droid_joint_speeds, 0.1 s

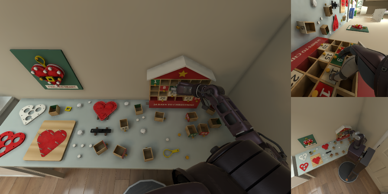R joints -13 45 18 99 -103 44 80, 463 -409 990, 69 -35 -64, 45 89 0, 60, tips 12 3 105, 20 76 105, 6 75 105, -8 34 56, -18 32 50. Torso joints 806. Base. Head -26 52. Camera 117 -36 1521, 56 -27 -78, -44 -90 0

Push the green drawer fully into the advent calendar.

[-0.25, -0.05, 0.14, 0.21, -0.03, -0.03, 0.05, 0.25, 0.000, 0.000, 0.000, 0.000, 0.000, 0.000, 0.000, 0.000, 0.000, 0.000, 0.000, 0.000, 0.000, 0.000, 0.000, 0.000, 0.000, 0.000, 0.00, 0.00, 0.00]
